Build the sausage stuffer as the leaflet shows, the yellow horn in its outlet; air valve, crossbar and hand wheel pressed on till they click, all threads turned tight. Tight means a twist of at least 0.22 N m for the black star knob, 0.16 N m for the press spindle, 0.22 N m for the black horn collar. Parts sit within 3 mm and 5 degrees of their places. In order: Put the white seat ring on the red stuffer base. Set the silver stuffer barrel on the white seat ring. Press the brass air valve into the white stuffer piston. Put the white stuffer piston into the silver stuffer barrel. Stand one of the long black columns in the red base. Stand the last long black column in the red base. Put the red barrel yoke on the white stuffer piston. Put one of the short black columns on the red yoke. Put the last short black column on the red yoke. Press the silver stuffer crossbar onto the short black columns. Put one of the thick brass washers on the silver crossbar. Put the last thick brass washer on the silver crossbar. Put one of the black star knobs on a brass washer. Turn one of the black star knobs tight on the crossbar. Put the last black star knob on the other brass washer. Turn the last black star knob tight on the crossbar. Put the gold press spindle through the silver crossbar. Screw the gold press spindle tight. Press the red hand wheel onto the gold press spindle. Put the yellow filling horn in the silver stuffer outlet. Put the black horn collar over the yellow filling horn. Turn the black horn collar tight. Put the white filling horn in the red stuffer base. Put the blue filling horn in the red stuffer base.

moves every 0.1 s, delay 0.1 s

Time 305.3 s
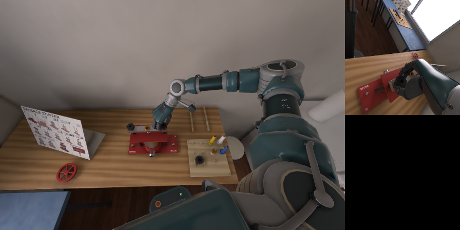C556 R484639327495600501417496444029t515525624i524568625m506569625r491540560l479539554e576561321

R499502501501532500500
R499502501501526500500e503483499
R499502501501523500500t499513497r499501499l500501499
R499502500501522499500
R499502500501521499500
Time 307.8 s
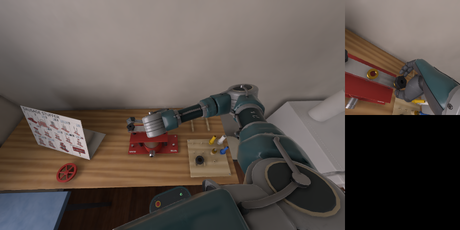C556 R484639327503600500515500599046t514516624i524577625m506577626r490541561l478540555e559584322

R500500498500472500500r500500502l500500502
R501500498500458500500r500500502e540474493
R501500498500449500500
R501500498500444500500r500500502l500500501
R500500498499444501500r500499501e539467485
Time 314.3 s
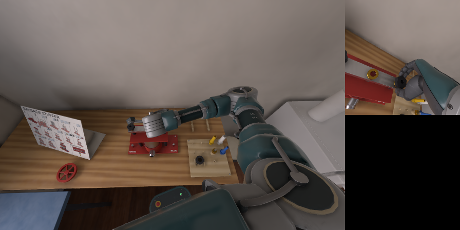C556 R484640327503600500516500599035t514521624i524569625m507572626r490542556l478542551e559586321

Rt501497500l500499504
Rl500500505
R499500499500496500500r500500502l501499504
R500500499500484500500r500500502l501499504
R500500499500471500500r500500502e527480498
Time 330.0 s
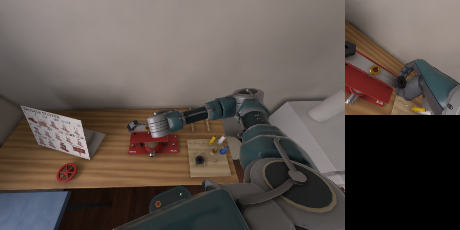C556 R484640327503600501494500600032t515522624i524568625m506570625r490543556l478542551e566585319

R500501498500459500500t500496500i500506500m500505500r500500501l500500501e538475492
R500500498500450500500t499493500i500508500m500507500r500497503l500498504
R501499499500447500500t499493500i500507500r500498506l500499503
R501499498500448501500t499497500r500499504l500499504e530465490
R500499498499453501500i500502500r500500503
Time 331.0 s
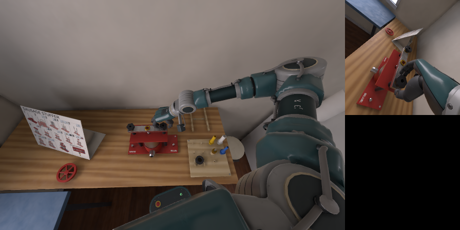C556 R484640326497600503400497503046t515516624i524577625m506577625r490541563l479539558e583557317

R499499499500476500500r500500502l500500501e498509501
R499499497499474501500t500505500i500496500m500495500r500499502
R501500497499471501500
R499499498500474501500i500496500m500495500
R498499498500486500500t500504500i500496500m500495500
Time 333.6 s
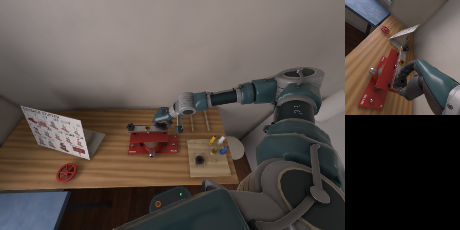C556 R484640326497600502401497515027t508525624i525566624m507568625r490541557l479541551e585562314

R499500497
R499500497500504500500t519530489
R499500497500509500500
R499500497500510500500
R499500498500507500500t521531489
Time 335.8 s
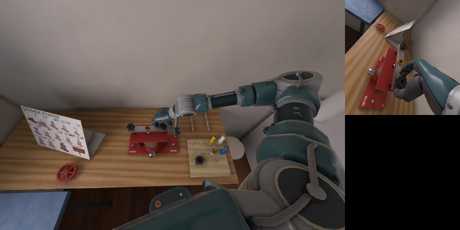C556 R484640326498600502403497525046t516516624i524577626m506578626r490541561l479540556e585565314

R500483498t499500500i500501500r500500502l500500502
R504475499500499500500t499501500i500500499m500499500r500500502
R513473500500496500500r500500502l500500501
R524481501500492499500i500499500r500500502l500500501
R533495500499488499500l500500501
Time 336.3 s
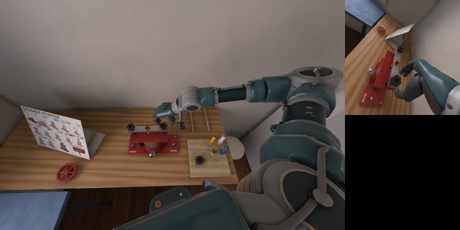C556 R488630326498600503402497521045t515517624i524577625m506577626r490541564l479539559e590559311

R538510497499484500500r500499501
R540524495500480500500
R542535492500477499500
R542540490499476499500
R542542488499476499500
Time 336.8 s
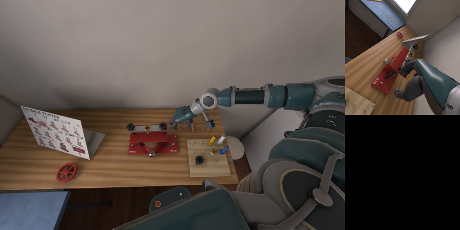C556 R512643324498600501402498483045t515517624i524576626m506576626r490540566l479539559e601559299

R543542488500475499500
R544541488500475500500
R546538487500475500500e500506499
R549534485500475499500
R551529485500474499500
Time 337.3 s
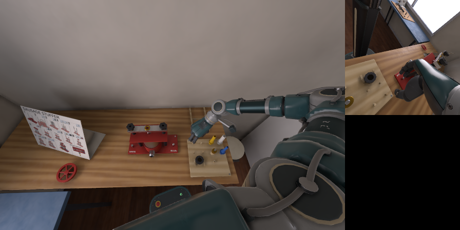C556 R536665318497600500419498441045t515517624i524576626m506576626r490540566l479539559e602563296

R552525484500475499500
R548521485500478499500
R541519487500481499500
R529518490500486499500
R518517493500491499500
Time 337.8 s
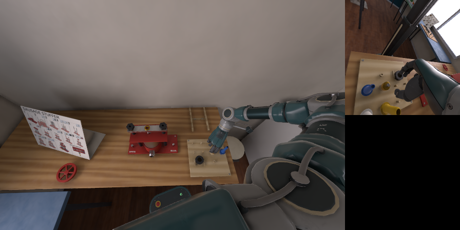C556 R559676311498600500445499416045t515517624i524576626m506576626r490540566l479539559e603566294

R508516496
R501513499
R499507499
hold
R499499499501499500500
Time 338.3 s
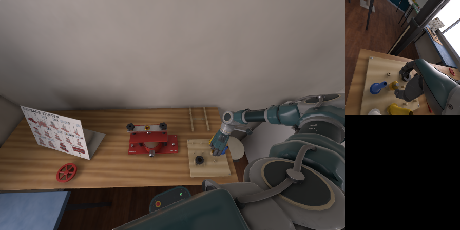C556 R562683310498600500450499414045t515517624i524576626m506576626r490540566l479539559e601569296

hold
R499499499500500500500
hold
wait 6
R499508501500499499500
R498517503e488511511
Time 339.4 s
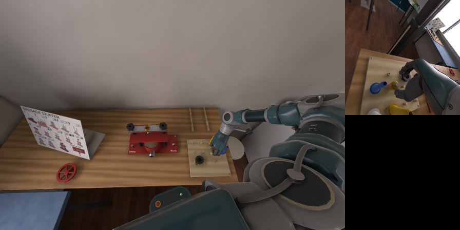C556 R562683310498600500450499413045t515517624i524576626m506576626r490540566l479539559e600570297

R498521503500499499500e486514512
R499521501e488514508
R500517498e491513505
R500511499t500503500i500496500m500496500
R500505499t500505500i500494500m500494500
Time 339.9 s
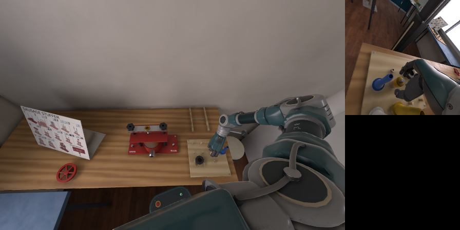C556 R562693311499600499451499413045t515517624i524576626m506576626r490540566l479539559e595576301

R499501499t500505500
Rt500505500i500494500m500494500
Rt500504500i500494500m500494500
Rt500504500i500494500m500494500
Rt500504500i500494500m500494500
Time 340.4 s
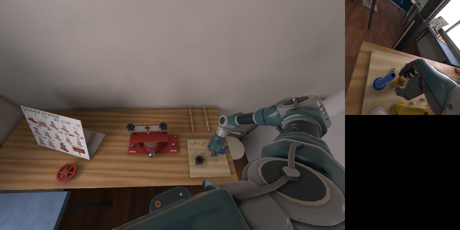C556 R562695311499600500451499413030t515523624i524568626m506568626r490540566l479539559e594577301

Rt500505500i500493500m500499500
Rt500506499i500496499m500496498
Rt502519495i498491497m500491496r500501498l500501498
Rt503530489i497485494m499485493r500500497l501500497
R499492499t504533486i497483493m499483492l501501497
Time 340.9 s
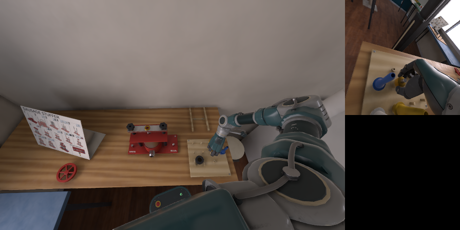C556 R562695312499600500451499413023t515526625i524564626m506565626r490540565l478539559e594577301

R499477498t504534486i497481493m499482492r500500497l501501498
R498467498r500500497l501500498
R496465499l500500498
R484467500r500500497l500500498
R466468502
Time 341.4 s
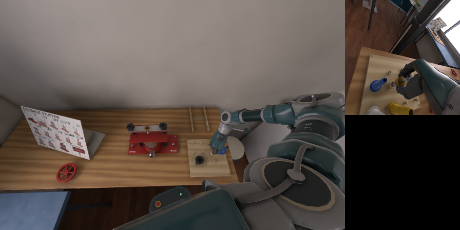C556 R561683312499600500451500413021t515528624i523564626m506564625r491540561l479540555e600570298

R451468503r500501497l500501498e494492510
R443468503500499500500e488495516
R441468502500495500500e483498520
R442467501500490500500t503533487r499501499l500501498e478498524
R444464501500486500500e472496528
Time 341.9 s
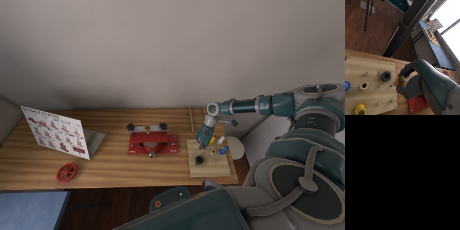C556 R536666313500600500455500411021t515528624i523564626m506564625r491541557l479541552e596566303

R444462500500481501500e467494530
R445461499500477501500m500483493r500501499
R446459498500474500500
R446459499500472500500
R445460500500470500500e438487529
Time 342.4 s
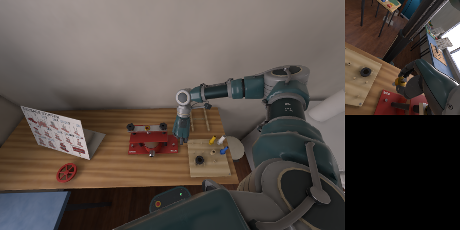C556 R507645313499600500491500400021t515527624i523564626m506564626r490542556l478542551e576563320

R444463504499469500500e431485525
R443466510500468500500e428487518
R445473516500469500500e427489511
R449482522500471500500e431493503
R457492523500476500500e442498498
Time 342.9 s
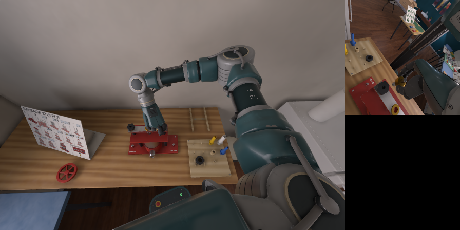C556 R476626320499600499553499415021t515527624i523564626m506564626r490542556l478542551e533555332

R467500519501482500500
R480508512501488500500
R492513505
R500512500501499500500
R501506499
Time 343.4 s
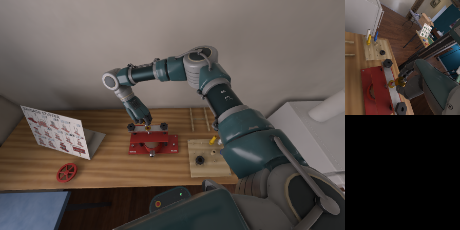C556 R464629327499600498572499430021t515527624i523564626m506564626r490542556l478542551e519558330

hold
hold
hold
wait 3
R500499498
R500500496
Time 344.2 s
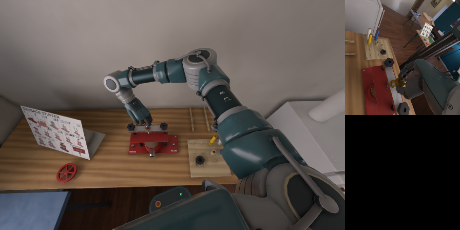C556 R463630327499600499572500430021t515527624i523564626m506564626r490542556l478542551e519558330

R500501495
R500501495499500499500
R500501497
R500503498
R500504498
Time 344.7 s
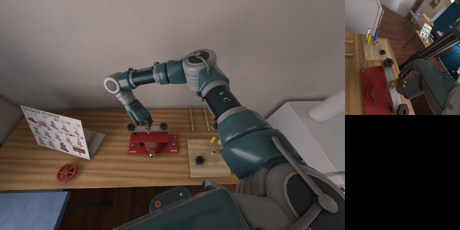C556 R464631326500600498572499430021t515527624i523564626m506564626r490542556l478542551e519559330

R499505498
R499505498
R499504498
R500504499
R500504499
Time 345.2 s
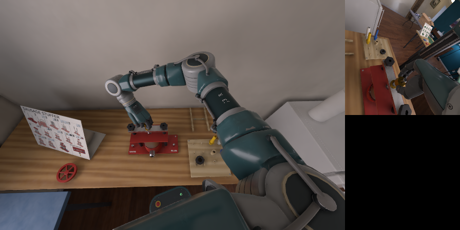C556 R464634326500600498572499430021t515527624i523564626m506564626r490542556l478542551e518561330

R500505498
R499504498
R499504498
R499504498e498500499
R500503499e496499500
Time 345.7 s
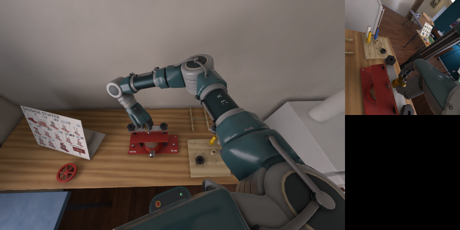C556 R464637326500600498572499430021t515527624i523564626m506564626r490542556l478542551e518563329

hold
R499499498
hold
hold
hold
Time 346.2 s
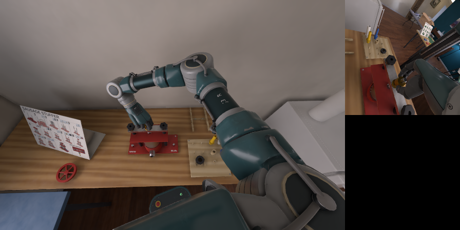C556 R464637326500600498572499430021t515527624i523564626m506564626r490542556l478542551e518561329

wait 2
R499500498500513500500
R499501498500529500500t502529489i498483494m499485493r500501499
R499501498500542500500t502525491i498485495m499486494e525507503
R499502498500551500500t501523493i498486496m499488495
R499502498500555500500t501521494i498487496e543507502
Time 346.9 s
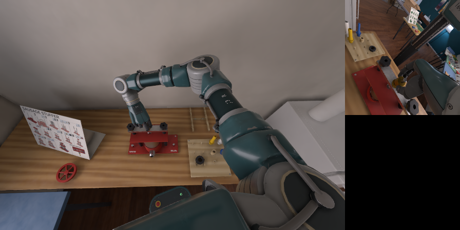C556 R463637326500600498532498405022t515527624i524563626m506564626r490543556l478542551e528565331

R499502499500555501500t501521494i498488496m500489496
R498503499500555501500t502520494i498489496m500490496e551500497
R498503500500555500500
R498503500500554500500t502519495i498490497
R499503501501552500500t502519495m499491497e539487493
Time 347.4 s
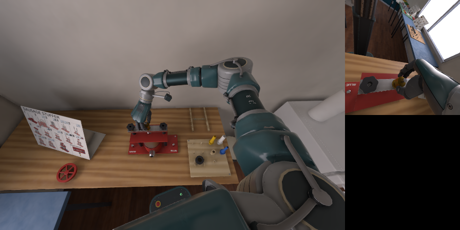C556 R462637326499600498435498424022t514526624i524563626m506563625r490543556l478542551e553564329

R499503501501542501500e522477497
R499503501501530501500
R499502501501524500500t502519495m500492497
R499502502501523500500
R499502502501523500500e495472501
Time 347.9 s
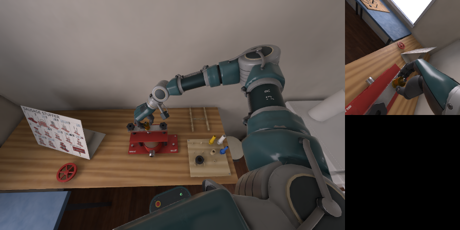C556 R462637326498600498403498475022t515526624i524563626m505563625r490543556l478542551e559554329

R500502501501521500500
R499502501501519500500
R499502501501519500500
R500502501501520500500
R500503501501521500500
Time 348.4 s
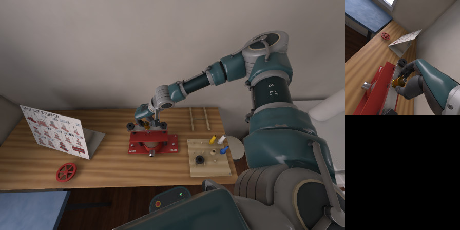C556 R462636326498600498402499517022t515526625i524562626m506562625r490543556l478542551e561552328

R500503500501526499500
R500503500501539499500e498533497
R500502501501550500500
R500502501502554500500e472532502
R500502500502556499500
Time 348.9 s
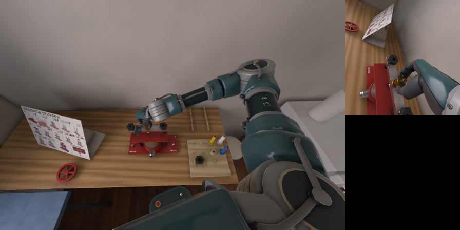C556 R463638326498600498435500576022t514526624i524562626m506563625r490543556l478542551e556569327

R499502500502556499500e453529502
R500501499501552499500
R500501499501544499500e462520497
R500501499501532498500t503512497i499495498m500495498e470508499
R500501499501516498500t501502500i500499500m500499500e483498501
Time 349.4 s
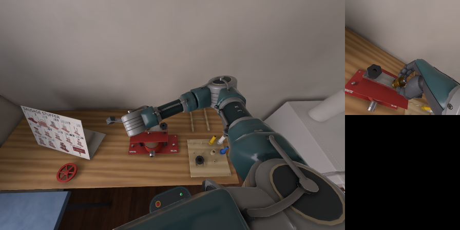C556 R463638327498600499515502599022t513526624i524562626m506563626r490543556l478542551e539580327

Rt500499500i500501500m500501500
Rt501498500i500501500m500501500
Rt501498500i500502500m500502500
Rt501498500i500503500m500503500
Rt501494500i500510500m500508500r500498502l500499502
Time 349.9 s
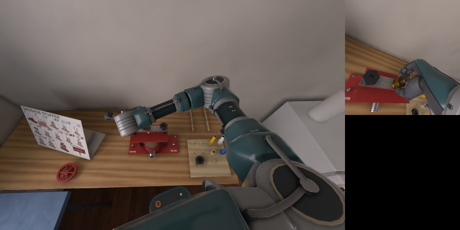C556 R463638327499600499528501596027t513523624i524564626m506565626r490543556l478542551e535580327

R499499498500498500500t501494500m500508500r500499504l500499503
R499499498500487500500t501497500i499507500r500497505l501498506e509490503
R500500499501474500500t501501500r500499506l501498505
R500500500500460500500l500500502
R499500500500450500500r500500504l500500502e544475502
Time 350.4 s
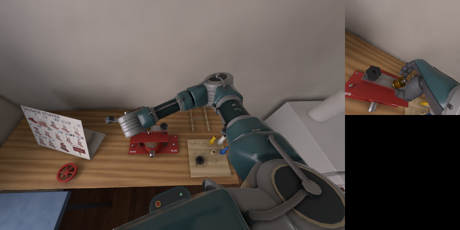C556 R463638327499600500509500600041t514518624i524574626m506574626r490540561l479539556e539576328

R499499500500445500500l500500502
R499500499500444500500r500500502e544472496
R499500498499445501500r500500502l500500502
R499499498499447501500e518464498
R499498500500461501500
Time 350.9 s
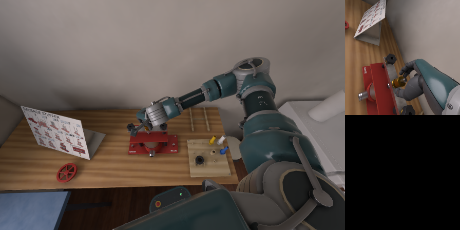C556 R463639326499600499416500554039t514520625i523574626m506574626r490540566l478539559e560558328

R498498501500477501500
R498499499500486501500
R499499499500488501500
R500499499500488500500
R499499499500488500500
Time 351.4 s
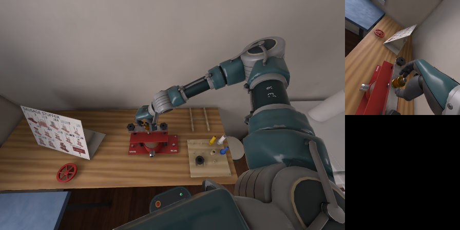C556 R463638326498600499402498517039t514520625i523574626m506574626r490540566l478539559e558547328

R498499497500488500500e478469502
R499499499500489500500e476469501
R499500500501489499500e494495501
R500501499500487499500e515522500
R502501496499483499500
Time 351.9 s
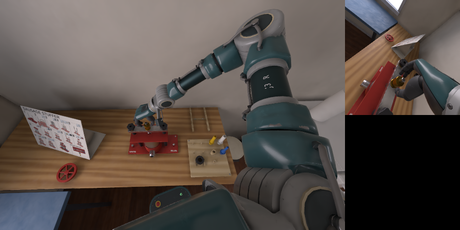C556 R463638327498600499400498495039t514520625i523574626m506574626r490540566l478539559e554542329

R501500495499480500500e518539498
R499500496500479500500e514540497
R499501497500479500500e508535497
R499500497500477500500e499531498
R500500497500465500500
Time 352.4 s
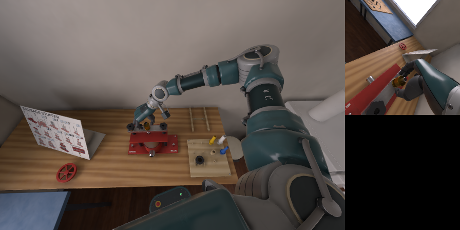C556 R462638326498600498407498463039t514520625i523574626m506574626r490540566l478539559e559557328

R500500497500452500500
R498499498499446500500
R498499498500444500500
R499499498500444500500e448500504
R500498498501444499500
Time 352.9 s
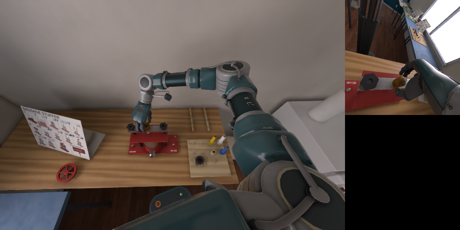C556 R463638326498600497467497406039t514520625i523574626m506574626r490540566l478539559e543568330

R500498499501444499500e449489499
R500499499501444499500
R500498500502444499500e459488496
R500499500502446499500t501503500i500496500m501496500
R500498501502454499500t501506500i500494500m501494500e477488496
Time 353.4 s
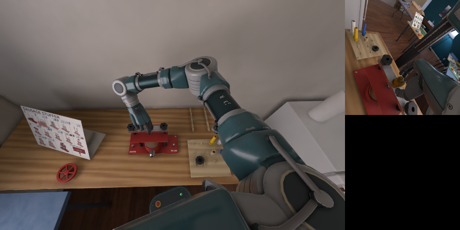C556 R464638325499600497565498424039t514520625i523574626m506574626r490540566l478539559e520563330

R500499501502464499500i500494500
R500500500501479499500t500505500i500494500m500494500
Rt500504500i500494500m500494500
R499499499501499500500t499500500i500494500m500494500
R499499499501503500500t500502499i500498499m500498499
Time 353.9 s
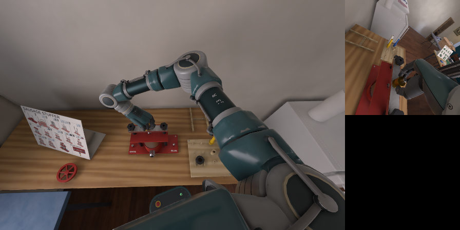C556 R464638326500600497595499469026t515525625i524566626m507566626r490540566l478539559e513560329

R499500499500514500500t500509498i499496499m499496498r500500499l501500499
R499500499500528500500t501516496i499494497m499493496r500500497l501500497e509506501
R499500498500542500500t502519495i499491497m499491496
R499501498500551500500t503517495r500500497e523510504
R499501498500554501500i499490497m500490496r500500497l500500498
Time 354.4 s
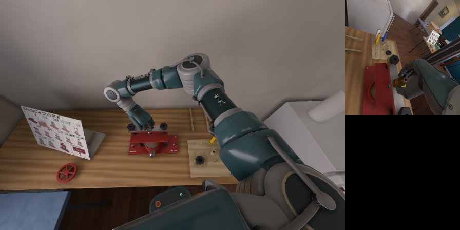C556 R464638326500600498569498428023t515527624i524564625m506565625r490540564l479539557e520564330

R499501497500555500500l500500498e538506504
R499501498500556500500r500500497l500501498
R499502498500556500500i498491498r500500497l501501498
R499502498500555501500e550501498
R499502499500555500500m499492497r500501497l500501498
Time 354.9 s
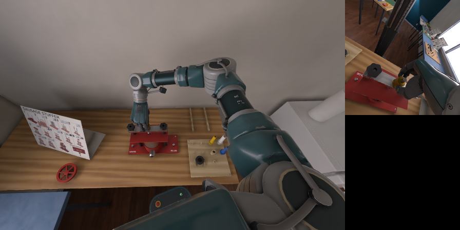C556 R463638326499600498482498402022t516527624i525564625m507564625r491540560l479540554e538566331

R499503500501554500500
R499503500501552500500e537486494
R499502500501542501500t501518495r499501499l500501498e522477497
R499502500501530501500
R499502501501523500500
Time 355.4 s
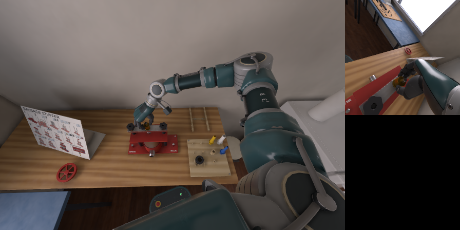C556 R462638326498600498410498457022t516527624i524564625m506564625r490541557l479541552e557559329

R499502501501522500500r500501499
R498502502501522500500e490469502
R499501501501521500500
R499502501501519499500
R499502501501518499500
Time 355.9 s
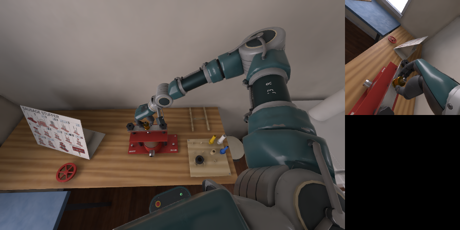C556 R462637326498600497400498502022t516526624i524563625m506563625r490542556l478542550e557545329

R499502501501518500500
R499502501502518500500
R499502501502519499500t500518495m500494498r500501500
R499503500501531499500
R499503501501545499500e494535498
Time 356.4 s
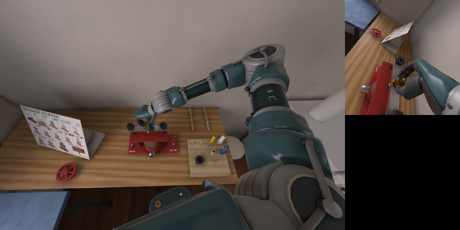C556 R462637326498600498405499532022t516526624i524563625m506563625r490542556l478542550e562556328

R500502501502553499500
R499502501502555499500
R500501500502556499500e457530502
R500501500502556499500
R500501499502549499500e457523498
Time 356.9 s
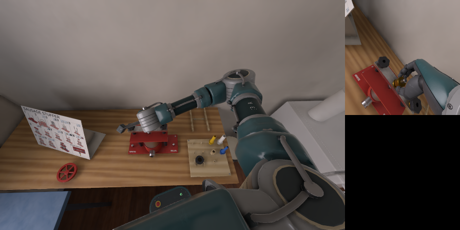C556 R463639327498600498481501598022t514526624i524562625m506563625r490543556l478542550e545578328

R500501498501539498500t503516496i499494498m500495498e465514498
R500500499501524498500t502506499i499497499m500497499
R500500499t501499500i500501500m500499500
Rt501498500m500501500
R500500498500500499500t501498500i500502500m500502500
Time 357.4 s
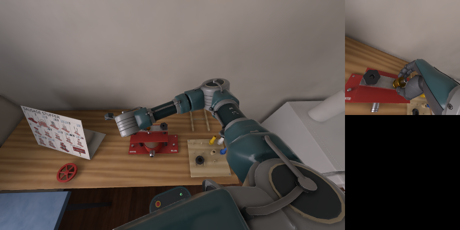C556 R463639327498600499529501596024t513525624i524563625m506564625r490543556l478542550e536582327

Rt500498500i500502500m500503500
R499500498t500496500i500505500m500505500
Rt501495500i500509500m500508500r500500503l500499501
R499500499501495500500t501497500r500497506l501498505
R499500499500482500500t501500500r500498504l501497505e513488504
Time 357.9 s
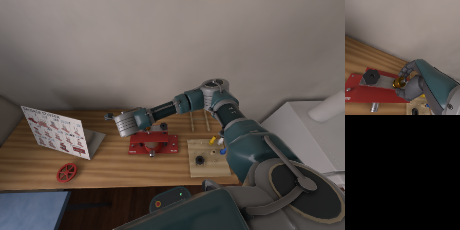C556 R463639327499600499528501596037t514519624i524570625m506571625r490543557l478542551e536582327

R500500500500468500500r500498506l500498506
R500499500500455500500t501501500r500499505l500499504e538475504
R499500499500447500500l500500503
R499500499500445500500e547473498
R499500499500445500500l500500501
